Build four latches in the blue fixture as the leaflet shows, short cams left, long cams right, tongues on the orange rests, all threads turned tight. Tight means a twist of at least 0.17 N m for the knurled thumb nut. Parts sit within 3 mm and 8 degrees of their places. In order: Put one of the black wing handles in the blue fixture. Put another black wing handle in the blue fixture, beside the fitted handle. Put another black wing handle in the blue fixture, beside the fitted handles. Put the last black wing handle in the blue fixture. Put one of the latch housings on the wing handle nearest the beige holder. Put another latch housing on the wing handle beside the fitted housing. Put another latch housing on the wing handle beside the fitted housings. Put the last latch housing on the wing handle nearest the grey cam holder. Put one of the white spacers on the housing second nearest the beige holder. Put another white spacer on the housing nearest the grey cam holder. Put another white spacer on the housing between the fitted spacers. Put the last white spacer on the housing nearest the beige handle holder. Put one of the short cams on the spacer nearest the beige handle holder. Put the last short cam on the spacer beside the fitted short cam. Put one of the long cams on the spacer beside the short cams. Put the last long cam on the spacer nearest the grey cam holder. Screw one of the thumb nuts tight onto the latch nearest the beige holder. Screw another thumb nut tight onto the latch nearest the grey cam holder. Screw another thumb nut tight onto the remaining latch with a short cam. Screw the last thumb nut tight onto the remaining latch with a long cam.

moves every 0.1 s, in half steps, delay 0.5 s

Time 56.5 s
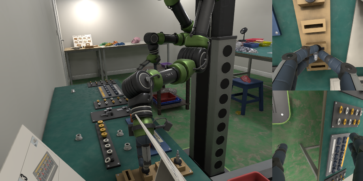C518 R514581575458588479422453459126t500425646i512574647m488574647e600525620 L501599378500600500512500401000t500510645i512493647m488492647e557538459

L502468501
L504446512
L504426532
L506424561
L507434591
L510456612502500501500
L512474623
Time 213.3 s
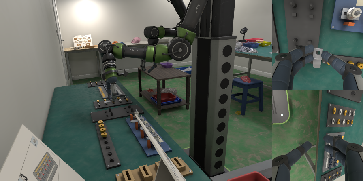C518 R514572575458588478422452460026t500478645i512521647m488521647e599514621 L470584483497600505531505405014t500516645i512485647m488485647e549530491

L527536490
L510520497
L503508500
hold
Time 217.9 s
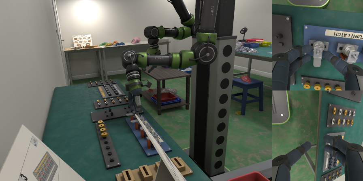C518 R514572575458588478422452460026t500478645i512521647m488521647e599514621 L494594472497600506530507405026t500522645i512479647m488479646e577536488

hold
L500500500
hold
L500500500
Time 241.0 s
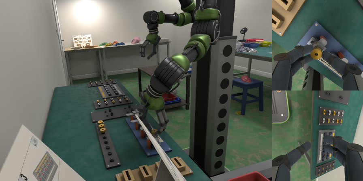C518 R514549574458588478422452460026t500478645i512521647m488521647e599492621 L511594418501600498426502567016t500516645i512483646m488484646e573513474

L504498501493634500500
L504498498494636498500
L504498498499636494500
L502498497500636493500
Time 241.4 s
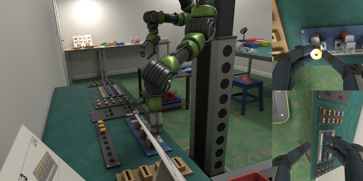C518 R514549574458588478422452460026t500478645i512521647m488521647e599492621 L512594418499600498495502600016t500516645i512483646m488484646e565510466

L502498497500636493500
L501498496498636496500
L501498496497636498500
L501498496497636500500
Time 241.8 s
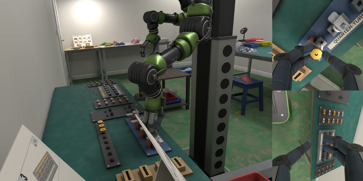C518 R514549574458588478422452460026t500478645i512521647m488521647e599492621 L512594418496600497567505574016t500516645i512483646m488484646e560509465

L501498496497636500500
L500498497497636500500
L500498497496636502500
L497498498496636502500
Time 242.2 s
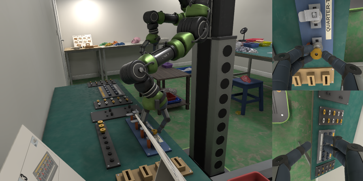C518 R514549574458588478422452460026t500478645i512521647m488521647e599492621 L512594418498600501600502495016t500516645i512483646m488484646e560510470

L498498499496636502500
L498498499496636502500
L498498499496632502500
L498498499497622505500
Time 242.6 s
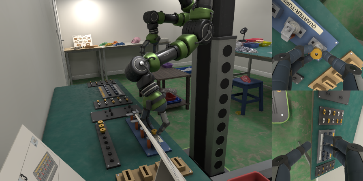C518 R514549574458588478422452460026t500478645i512521647m488521647e599492621 L512594418499600503574503433016t500516645i512483646m488484646e567512476

L498498499497610505500
L497498498497580505500
hold
hold
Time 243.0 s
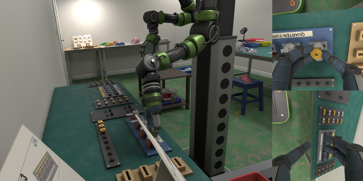C518 R514549574458588478422452460026t500478645i512521647m488521647e599492621 L512594418501600504504504400016t500516645i512483646m488484646e577514483

hold
L500498500500502500500
hold
hold
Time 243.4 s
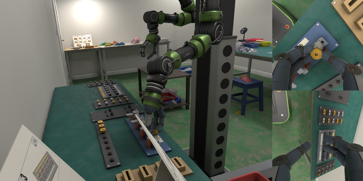C518 R514549574458588478422452460026t500478645i512521647m488521647e599492621 L512594418502600502443503418016t500516645i512483646m488484646e582514487

hold
hold
hold
hold
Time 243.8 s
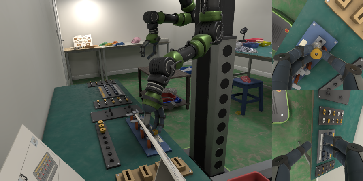C518 R514549574458588478422452460026t500478645i512521647m488521647e599492621 L511594417501600501437502423016t500516645i512483646m488484646e582514487

L500496500
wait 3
L502498501499498502500t500495498i500505498m500504499
L502498501499492502500t500499500i500501500m500501500
L503498502500464500500t500501500i500499500m500499500
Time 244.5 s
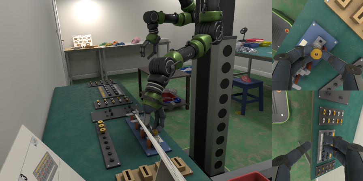C518 R514549574458588478422452460026t500478645i512521647m488521647e599492621 L511594417502600501437502423016t500516645i512483646m488484646e582514487

L502496501500432500500t500502500i500497500m500498500
L502496501500400500500t500503500i500496500m500496500
L503498500498380499500
L502498497498368499500t500502500i500499500m500499500
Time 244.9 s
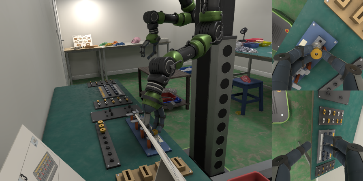C518 R514549574458588478422452460026t500478645i512521647m488521647e599492621 L511594417501600501437502423016t500516645i512483646m488484646e582514487

L502498497497360500500
L501498498497358500500t500502500m500500499
L502498501498356499500m500499500
L502498501501356498500
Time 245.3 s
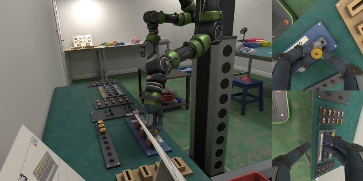C518 R514549574458588478422452460026t500478645i512521647m488521647e599492621 L512594418501600502464503407021t500519645i512480647m488481646e581514486

L500498503501356498500
L502498504501356498500
L501498506503358500500
L502498504503358502500i500499500
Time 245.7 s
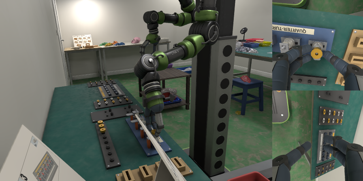C518 R514549574458588478422452460026t500478645i512521647m488521647e599492621 L512594417498600502541502409025t500521646i512479647m488480646e573514481

L501498506501358506500
L501498506501356506500
L501498506502356504500
L500496503504356501500
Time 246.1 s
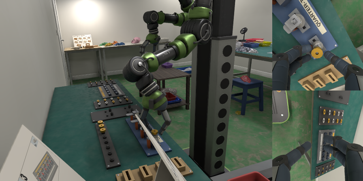C518 R514549574458588478422452460026t500478645i512521647m488521647e599492621 L512594417497600499595502470026t500522646i512479647m488479646e562511472

L499498502507358500500
L499498502507358500500
L499498502504358501500
L499498502503356500500
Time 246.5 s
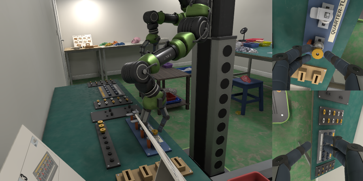C518 R514549574458588478422452460026t500478645i512521647m488521647e599492621 L512594418496600496586505551027t500522646i512478647m488479646e559509466

L499498502502356501500
L499498502500356503500
L500498500499358502500
L500498500499358502500
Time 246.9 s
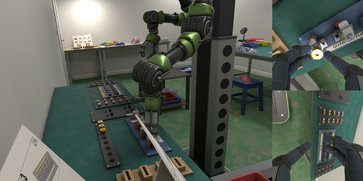C518 R514549574458588478422452460026t500478645i512521647m488521647e599492621 L512594418500600497509503600027t500522646i512478647m488479646e564510465

L501498498499358502500
L501500498498362503500
L501500498496368502500
L501498498496376502500
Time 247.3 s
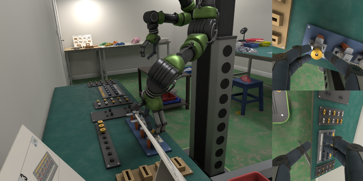C518 R514549574458588478422452460026t500478645i512521647m488521647e599492621 L511594418502600498440503580027t500522646i512478647m488479646e570512471

L500498497494386501500
L498498496496412502500
L497498498496448502500
hold
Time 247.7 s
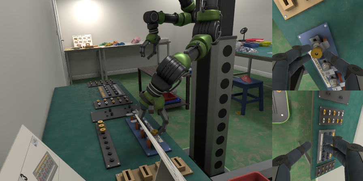C518 R514549574458588478422452460026t500478645i512521647m488521647e599492621 L511594418503600501400503510027t500522646i512478647m488479646e578514481

hold
hold
hold
hold
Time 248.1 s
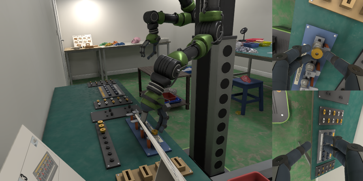C518 R514549575458588478422452460026t500478645i512521647m488521647e599492621 L511593417502600501416502445027t500522646i512478647m488479646e582514487

hold
hold
L502500501
hold
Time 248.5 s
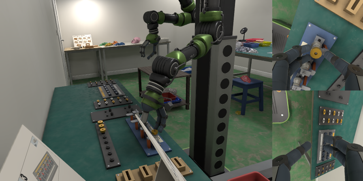C518 R514549574458588478422452460026t500478645i512521647m488521647e599492621 L511593417501600501422501438027t500522646i512478647m488479646e582514487

hold
Lt500495500i500505500m500504500
hold
Lt500495500i500505500m500505500
Lt500495500i500505500m500505500
Lt500498500i500501500m500501500
Lt500495498i500504499m500503499
Lt500493497i500506498m500505498
Lt500492496i500507497m500506497
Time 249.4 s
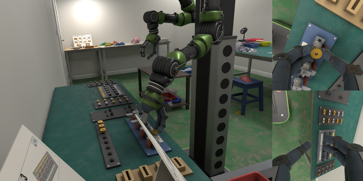C518 R514549574458588478422452460026t500478645i512521647m488521647e599492621 L511594417501600501422501438020t500519646i512481647m488482647e583514488

L502500501501516498500t500491497i500508497m500508498
L502500501501546498500i500508497m500507498
L500500503501578498500
L500500503502602501500
L499500502500616503500
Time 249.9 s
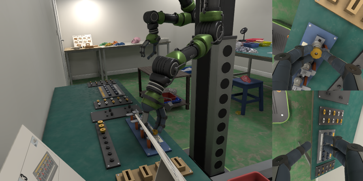C518 R514549574458588478422452460026t500478645i512521647m488521647e599492621 L511594417501600501422501438017t500516645i512482647m488483647e583514488

L499498502500626503500
L499500502500632503500
L499498502502634501500
L502498501502634501500
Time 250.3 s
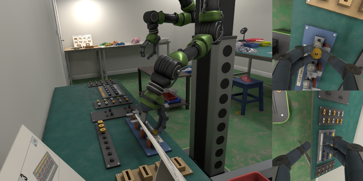C518 R514549575458588478422452460026t500478645i512521647m488521647e599492621 L512594418503600501405503470016t500516645i512483647m488484646e581514486

L502498501502634501500
L503498502503636500500
L502498501501636498500
L503498502501636498500
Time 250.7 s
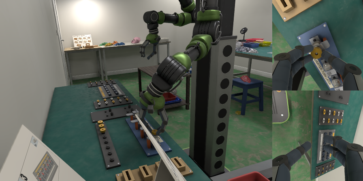C518 R514549574458588478422452460026t500478645i512521647m488521647e599492621 L511594418502600499406503534016t500516645i512483646m488484646e577514481

L504498501500634497500
L504498501498634499500
L503498500496634499500
L504500501496634499500
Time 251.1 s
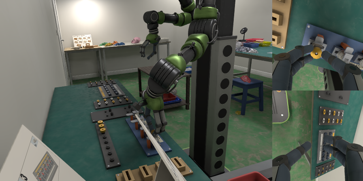C518 R514549574458588478422452460026t500478645i512521647m488521647e599492621 L512594418500600498457502590016t500516645i512483647m488484646e570512471

L504498498497636498500
L504498498499636494500
L502498497500636493500
L502500497499636494500
